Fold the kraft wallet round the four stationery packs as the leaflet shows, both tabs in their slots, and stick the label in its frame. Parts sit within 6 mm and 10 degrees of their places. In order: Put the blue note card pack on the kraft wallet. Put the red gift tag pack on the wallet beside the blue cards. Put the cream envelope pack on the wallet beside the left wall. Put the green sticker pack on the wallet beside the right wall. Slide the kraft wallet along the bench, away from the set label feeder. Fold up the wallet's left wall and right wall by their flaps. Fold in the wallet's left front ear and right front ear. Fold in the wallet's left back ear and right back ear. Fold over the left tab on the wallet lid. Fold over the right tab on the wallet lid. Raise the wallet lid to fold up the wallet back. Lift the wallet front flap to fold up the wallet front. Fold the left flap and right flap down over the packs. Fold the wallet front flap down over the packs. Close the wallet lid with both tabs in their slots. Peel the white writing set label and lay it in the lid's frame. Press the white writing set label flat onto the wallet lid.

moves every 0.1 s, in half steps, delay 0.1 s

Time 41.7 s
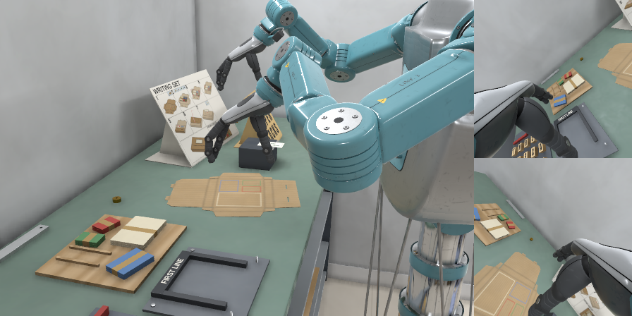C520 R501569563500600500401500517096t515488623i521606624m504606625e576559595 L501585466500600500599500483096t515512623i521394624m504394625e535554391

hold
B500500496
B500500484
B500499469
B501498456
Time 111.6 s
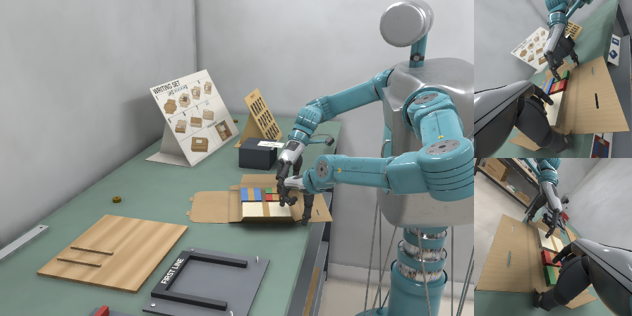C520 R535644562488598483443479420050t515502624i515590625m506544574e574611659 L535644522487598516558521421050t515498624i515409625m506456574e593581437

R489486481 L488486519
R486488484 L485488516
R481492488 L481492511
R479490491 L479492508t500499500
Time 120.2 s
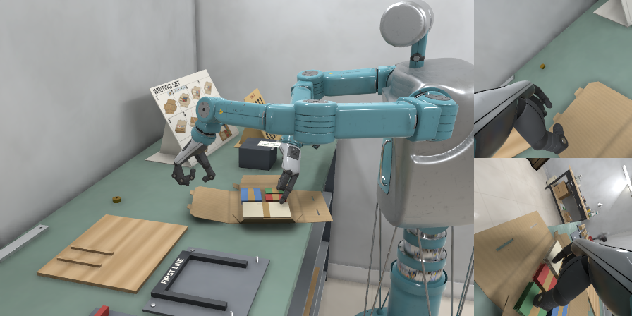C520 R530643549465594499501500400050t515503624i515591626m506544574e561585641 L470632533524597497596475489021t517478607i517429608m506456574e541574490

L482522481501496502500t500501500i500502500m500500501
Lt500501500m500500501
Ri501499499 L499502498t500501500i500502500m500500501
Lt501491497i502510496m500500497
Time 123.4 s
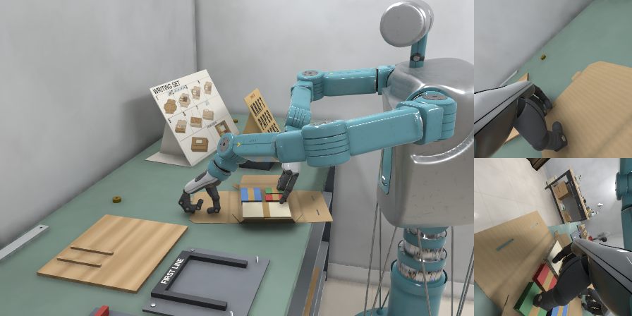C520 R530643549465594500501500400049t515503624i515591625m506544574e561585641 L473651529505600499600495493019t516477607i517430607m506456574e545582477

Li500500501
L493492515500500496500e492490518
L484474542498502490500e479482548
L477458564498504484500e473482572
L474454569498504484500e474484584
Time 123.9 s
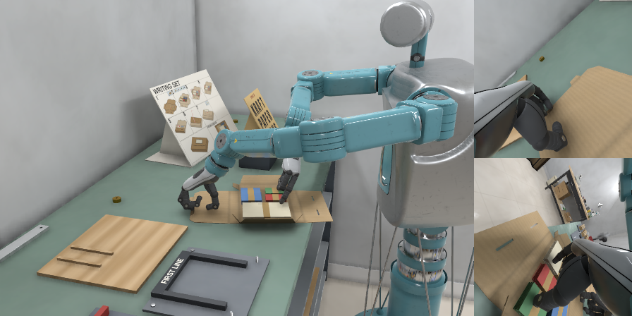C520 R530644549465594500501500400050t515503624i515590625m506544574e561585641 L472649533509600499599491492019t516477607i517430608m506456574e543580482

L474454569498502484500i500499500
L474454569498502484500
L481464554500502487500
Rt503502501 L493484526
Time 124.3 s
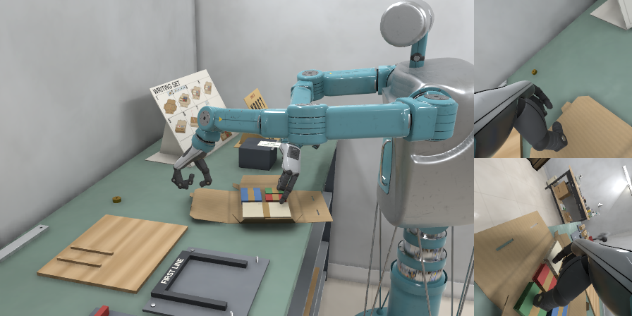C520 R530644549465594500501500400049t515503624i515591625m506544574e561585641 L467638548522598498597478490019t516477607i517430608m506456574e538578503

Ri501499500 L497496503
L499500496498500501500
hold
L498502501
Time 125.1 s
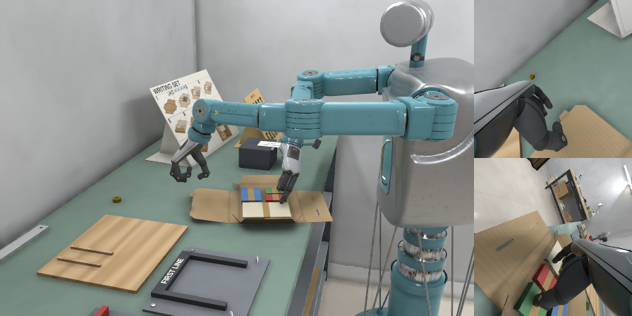C520 R530643549465594500501500400049t515503625i515590625m506544574e561584641 L466636551524597497596476490019t516477607i517429608m506456574e538577509

L500562500i500499500
L502554499
L507534502502498499500
Ri500500501 L513514501
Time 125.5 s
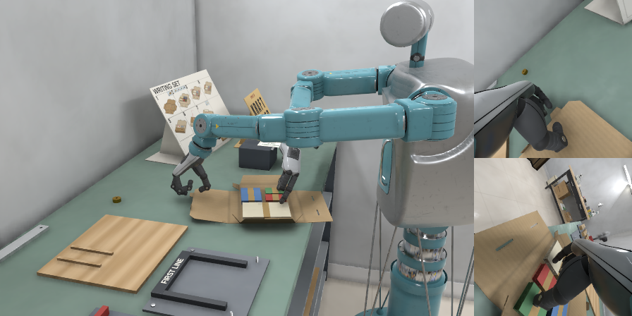C520 R530643549465594500501500400049t515503625i515590625m506544574e561584641 L467648551524597497596476490020t516478607i517428608m506456574e538583510

L517504500499496498500
L516502498500494500500
L508502499501496515500e498486467
Ri500500499 L499504498502500529500
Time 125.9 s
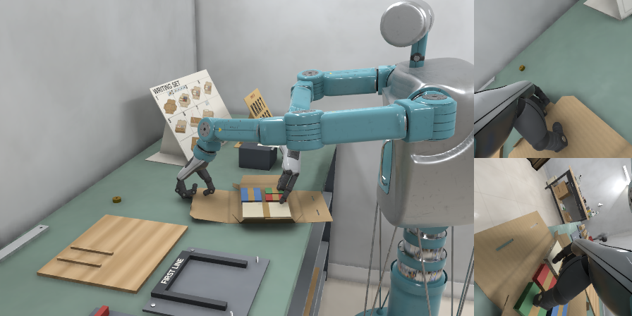C520 R530643549465594500501500400049t515503625i515590626m506544574e561584641 L470649552525597498597475493021t516478607i517428608m506456574e538584506

L497504499503500537500
L500506500503500537500
L504504500502500535500
L509504501503500531500t500501500i500500499
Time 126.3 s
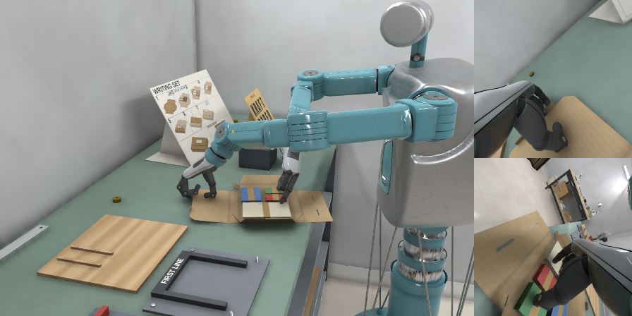C520 R530643549465594500501500400049t515503625i515590625m506544574e561584641 L469650551500600499600500493021t516478607i517428608m506456574e539582496

L511502500504500522500
Ri501501500 L513502500502500512500i500501499
L513502500t501501500
Rt504501499 L511502500499500496500
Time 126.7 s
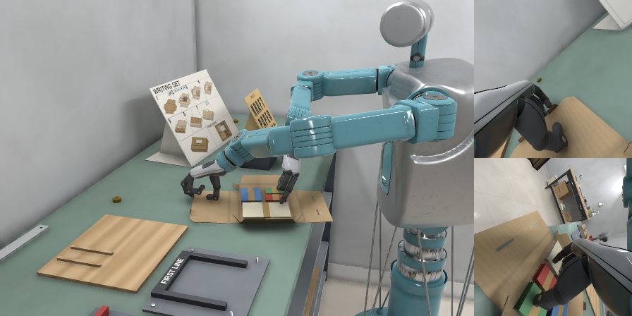C520 R530643549465594500501500400049t515503625i515591625m506544574e561584641 L471650552483598501598517493022t516478606i517427608m506456574e541583490

L509504501499500485500e496486508
L506504500497500475500i500502500
Rt503501500 L502504499498500471500t499500500
Ri500500501 L498502501499500473500
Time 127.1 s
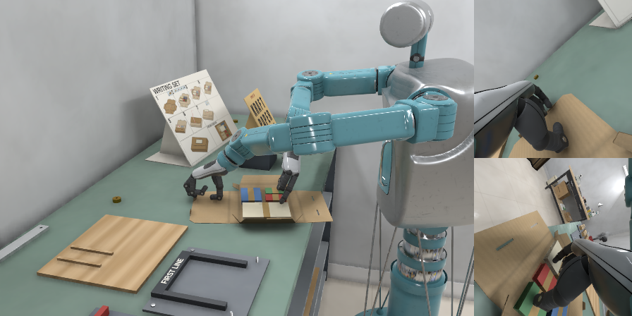C520 R530644549465594500501500400049t516503624i515591625m506544574e561585641 L473651552492600500599508493022t517479606i517427607m506456574e540581492

L498502501498500484500
Rt503501501 L498502501500500494500
hold
hold
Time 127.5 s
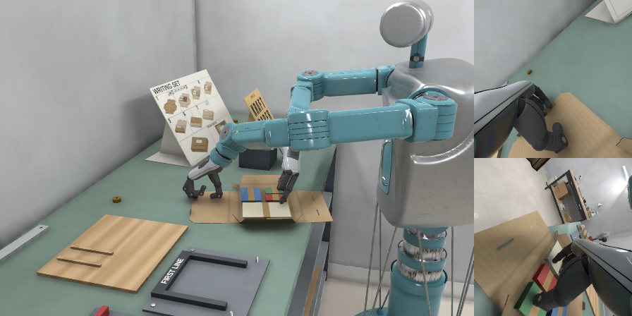C520 R530643549465594499501500400049t516503624i515591626m506544574e561585641 L474651552505600500600495493021t516479606i517429607m506456574e539580495

L499478496499502498500t500502500i499497500
L497454491498502494500t499508503i498490503
Rt502500501 L487454471497506486500
Ri500500499 L479470454497510475500
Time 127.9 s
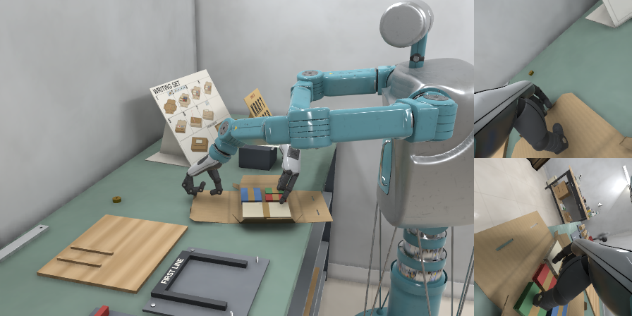C520 R530643549465594500501500400049t516503624i515591626m506544574e561585641 L473646551507600499599493492025t516481607i516425608m506456574e540578494

L480486456498510477500
Rt503500500 L486500469498508484500
L495524476498506490500
L501542480e501514497
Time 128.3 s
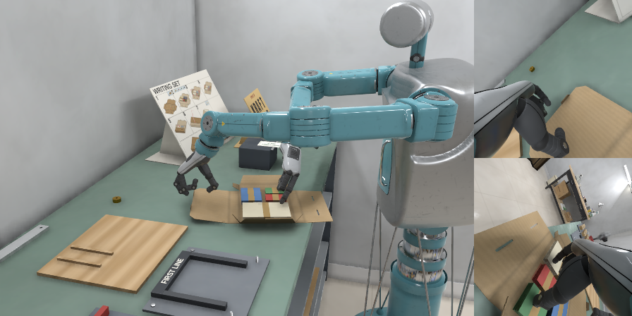C520 R530643548465594500501500400050t515503625i515591625m506544574e561584641 L470642542522598497597478486034t515487609i515419610m506456574e539578495

L501532487
L500512496500500500500
hold
Rt503500500i500500501
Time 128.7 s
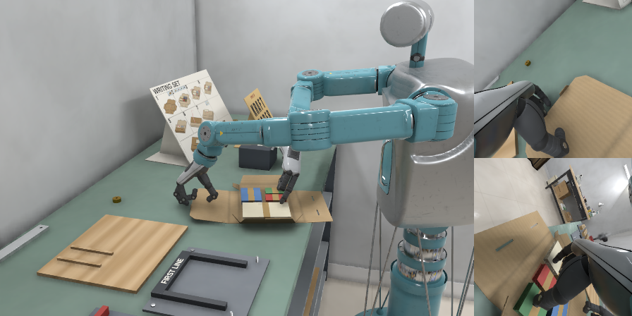C520 R530643548465594500501500400050t515503625i515591625m506544574e561584641 L471648539524597496596476484034t515487609i515419610m506456574e540580494

L502500499t500503504i500498504
L517500500t500507510i500492512
Rt503500499 L530498500t500511514i500487514
L527500499t500511510i501490510
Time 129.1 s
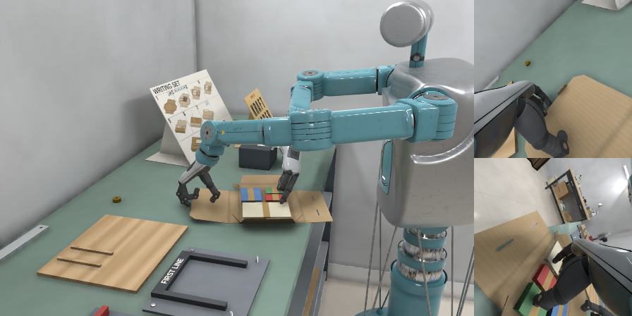C520 R530643549465594500501500400049t516503625i515591626m506544574e561584641 L473647540523597496596477484041t515492616i514414618m506456574e540579493

Ri501500500 L520506497t501507505i502494505
L518496498498502494500t502504502i503494502
L520478497498506494500i503495501
L522458496500512496500t499502500
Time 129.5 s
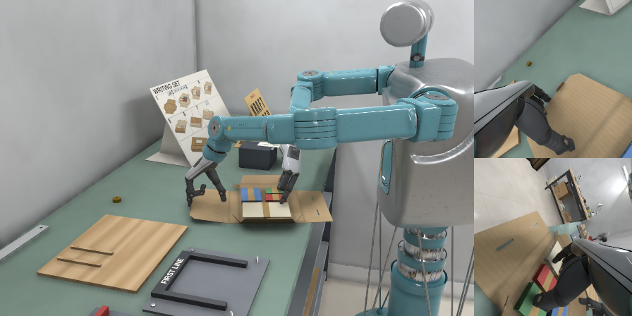C520 R530643549465594499501500400050t516502624i515591626m506544574e561585641 L477644539522597496596477484058t517501625i515401625m506456574e541577488

Rt502501501 L526450488501516497500i501503501
L528454479499526498500i501506501
Ri500499499 L528460471499534496500i500508502
Ri500499499 L524466468500538496500i500509502e520484461
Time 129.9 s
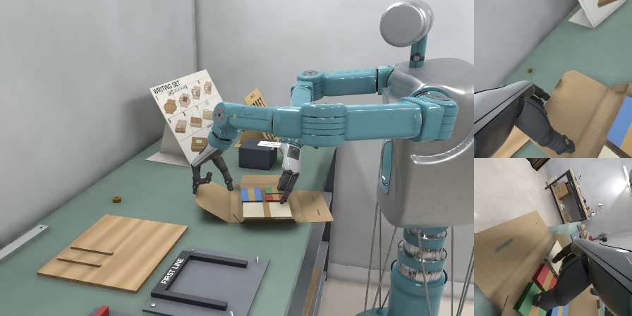C520 R530643549466594500501500400050t516503624i515591626m506544574e561585641 L482633536522597492592477469060t515502624i516398625m506456574e544573481

L518472468501538497500i500509501
L514478469501538497500i500508501
Rt502501500 L511482472503538497500i500506500
L509484473504538494500
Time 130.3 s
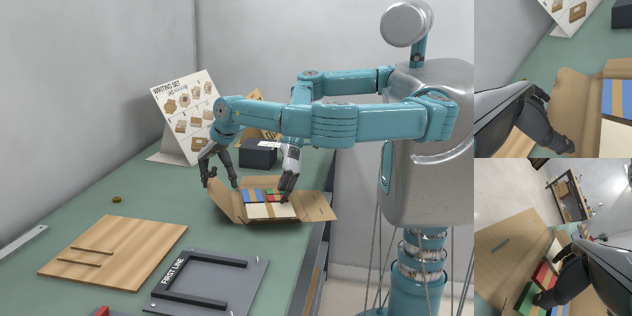C520 R530643548466594500501501400049t517503624i515590625m506544574e561584641 L486627529520597487579476444056t515503624i516406626m506456574e548571473

Ri500501501 L506486476504538494500i500502500
L504488477504538494500
L503490480504538494500i500499500
Ri500501500 L504492482504536494500
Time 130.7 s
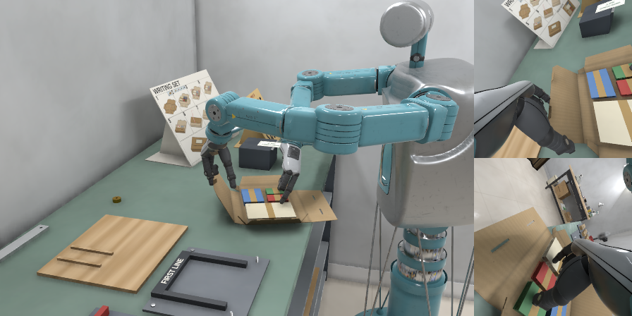C520 R530643549466594500501500400049t517503624i515591626m506544574e561584641 L488624524520597485559476423056t515503624i516407626m506456574e549572471

L503494484504536494500i500499500
L501500487504538492500
L500506489503538490500i500499500
L500514494501536491500
